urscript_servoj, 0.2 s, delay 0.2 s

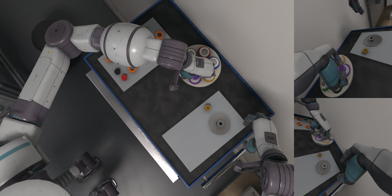R joints 144 57 -92 102 97 -65 12, 770 -225 155, 1 0 -100, 82 57 1, 46, tips 21 25 153, 34 92 155, 9 91 155. L joints 111 36 -60 102 68 -81 24, 795 51 54, 0 1 -100, -82 58 1, 11, tips 25 -35 133, 26 -78 135, 8 -56 79. Torso joints 332. Base. Camera 486 -25 1042, 10 13 -99, 77 -63 0
servoj([2.5091, 0.9980, -1.6071, 1.7772, 1.6857, -1.1400, 0.2036]) # right
rq_move(155) # right
set_thumb([0.021, 0.025, 0.153]) # right
set_index([0.034, 0.092, 0.155]) # right
set_middle([0.009, 0.091, 0.155]) # right
servoj([1.9365, 0.6370, -1.0506, 1.7749, 1.1910, -1.4052, 0.4149]) # left
rq_move(231) # left
set_thumb([0.025, -0.035, 0.133]) # left
set_index([0.026, -0.078, 0.135]) # left
set_middle([0.008, -0.056, 0.079]) # left
set_torso([0.332])
set_base([0.000, 0.000, 0.0000])

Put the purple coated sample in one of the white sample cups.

servoj([2.5095, 0.9973, -1.6072, 1.7775, 1.6852, -1.1403, 0.2046]) # right
set_thumb([0.021, 0.024, 0.153]) # right
servoj([1.9507, 0.6563, -1.0288, 1.7917, 1.2245, -1.4278, 0.3999]) # left
rq_move(193) # left
set_thumb([0.025, -0.023, 0.134]) # left
set_index([0.024, -0.091, 0.135]) # left
set_middle([0.008, -0.055, 0.086]) # left
set_base([0.000, 0.000, -0.0001])
